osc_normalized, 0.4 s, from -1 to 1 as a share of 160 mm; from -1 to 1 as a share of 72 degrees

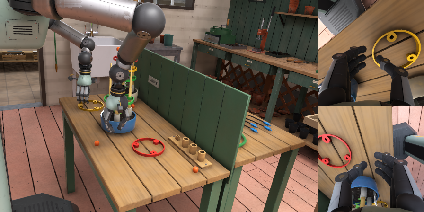R 362 -201 844, -3 0 -100, -99 15 3, 17, tips 0 -18 145, 23 16 147, 0 17 147, -23 17 146. L 358 265 791, -4 -10 -99, 58 81 -10, 24, tips 0 22 145, 23 -20 146, 0 -20 147, -23 -20 146. Base. Camera -14 -1138 1363, 49 79 -38, 87 -49 10

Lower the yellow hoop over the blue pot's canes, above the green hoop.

[0.000, -0.002, -0.001, 0.000, 0.000, 0.000, 0.71, 0.000, 0.000, 0.000, 0.000, 0.000, 0.000, 0.000, 0.000, 0.000, 0.000, 0.000, 0.000, 0.004, 0.009, -0.025, 0.062, -0.029, -0.068, 0.62, 0.000, 0.000, 0.000, 0.000, 0.000, 0.000, 0.000, 0.000, 0.000, 0.000, 0.000, 0.000, 0.000, 0.000, 0.000]
